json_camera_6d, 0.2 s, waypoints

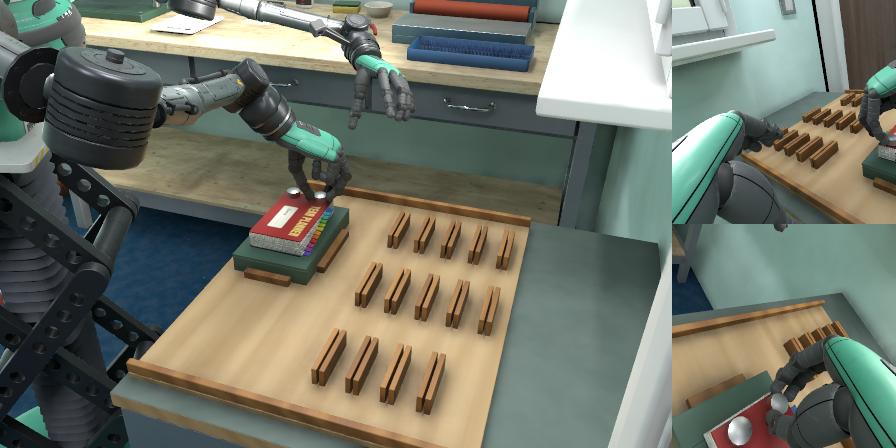R -28 -52 1046, 4 85 52, 98 -15 16, 15, tips 15 33 124, 23 62 125, 6 63 125, -10 43 56, -22 41 51. L 66 -192 1177, -10 99 -12, -58 4 81, 96, tips 15 12 123, 21 -106 124, 4 -106 125, -13 -107 122, -28 -104 102. Base. Camera 580, 0 -86 -52
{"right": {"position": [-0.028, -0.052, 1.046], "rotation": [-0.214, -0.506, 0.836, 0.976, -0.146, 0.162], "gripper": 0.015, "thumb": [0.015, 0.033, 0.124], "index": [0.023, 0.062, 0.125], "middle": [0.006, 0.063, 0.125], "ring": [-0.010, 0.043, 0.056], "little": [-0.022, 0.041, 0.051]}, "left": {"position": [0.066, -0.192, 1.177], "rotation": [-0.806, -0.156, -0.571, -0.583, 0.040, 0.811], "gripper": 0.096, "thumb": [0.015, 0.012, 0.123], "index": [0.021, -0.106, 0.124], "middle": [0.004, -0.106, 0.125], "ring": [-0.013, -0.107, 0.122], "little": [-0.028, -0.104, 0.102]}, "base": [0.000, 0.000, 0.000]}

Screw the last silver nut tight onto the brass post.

{"right": {"position": [-0.027, -0.051, 1.046], "rotation": [0.236, -0.498, 0.834, 0.971, 0.090, -0.220], "gripper": 0.000, "thumb": [0.016, 0.040, 0.122], "index": [0.022, 0.057, 0.123], "middle": [0.006, 0.059, 0.124], "ring": [-0.010, 0.044, 0.056], "little": [-0.021, 0.041, 0.051]}, "left": {"position": [0.067, -0.193, 1.177], "rotation": [-0.806, -0.156, -0.572, -0.583, 0.040, 0.811], "gripper": 0.096, "thumb": [0.015, 0.012, 0.123], "index": [0.021, -0.106, 0.124], "middle": [0.004, -0.106, 0.125], "ring": [-0.013, -0.107, 0.122], "little": [-0.028, -0.104, 0.102]}, "base": [0.000, 0.000, 0.000]}
